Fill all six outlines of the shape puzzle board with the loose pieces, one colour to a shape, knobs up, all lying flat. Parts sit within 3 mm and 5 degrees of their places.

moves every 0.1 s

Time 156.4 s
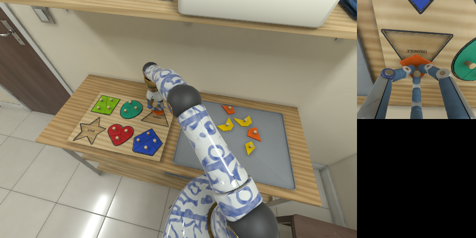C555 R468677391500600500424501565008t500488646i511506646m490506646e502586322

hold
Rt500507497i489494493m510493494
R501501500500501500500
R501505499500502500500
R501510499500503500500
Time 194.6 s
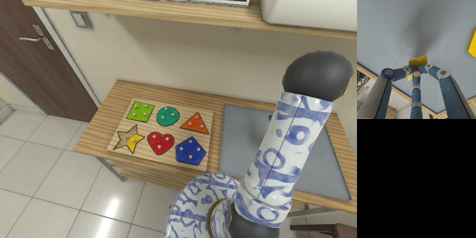C555 R607671331501600500599499513008t500488646i511506646m490506645e558549304

R436500509500470501500
R436500509500470501500
R436500510500470500500
R436500510499470500500
R435500510499470501500
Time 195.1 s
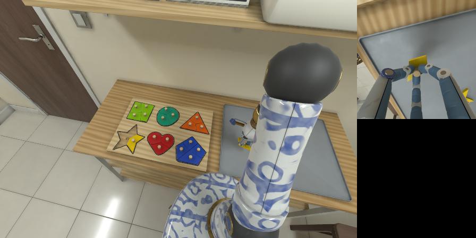C555 R573671336501600500577499563008t500488646i511506646m490506645e543542298

R436499510500470501500e474496494
R437499510500471501500i491494495m509496496
R436500510500471501500
R435500510500470501500
R436500510500470501500
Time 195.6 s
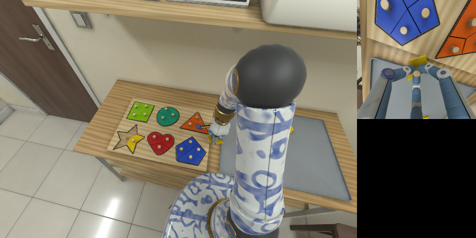C555 R538671342501600500532499595009t500488646i511506646m490506646e529542295

R437500510500470501500
R436500511500470501500
R436499511500470501500
R436500510500470501500
R436500510500471501500
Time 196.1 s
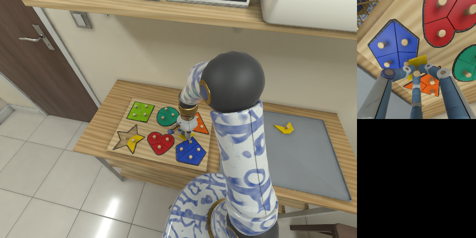C555 R503671347500600500477500597008t500488646i511506646m490506646e517546297

R436500510500471501500
R436500510500470501500
R436500510500470501500
R435500511500470501500e473523508
R436500511500470501500
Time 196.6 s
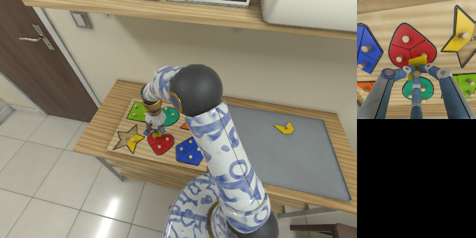C555 R472671351500600499433501575008t500488646i512506646m490506646e504556302

R435500510501470501500
R438501510501471501500
R447503508501476501500
R458506507500481501500
R475512504500488501500
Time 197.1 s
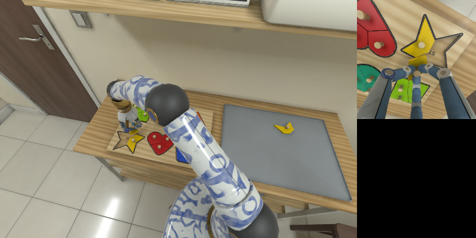C555 R439672357501600500405501530008t500488646i512506646m490506646e491572307

R489517502
R497512501501499501500
hold
hold
hold
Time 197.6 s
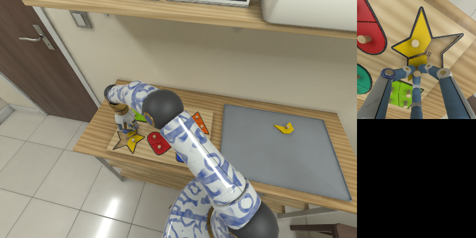C555 R436677357500600500403500526008t500488646i512506646m490506646e489576308

R501505501500499500500
R502510501
R501512500500499500500
R501510500
R501507501
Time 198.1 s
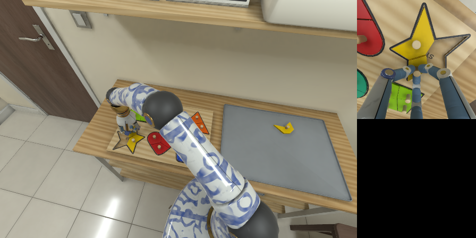C555 R436681357500600500403500524008t500488646i512506646m490506646e489579309

R501505501500499500500
hold
hold
hold
Rt500503498i495497497m504498498
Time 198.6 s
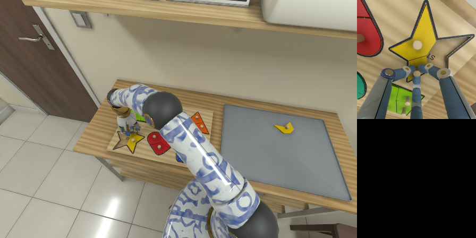C555 R436683357500600500403500523008t500488646i512506646m490506646e488580310

R500500501t500500499i499500500m501500500
Rt500499500i501500500m499500500
Rt500499500i501501500m499501500
R501500500t500498500i502501500m498501500
Rt500497500i502501500m497502500
Rm498501500
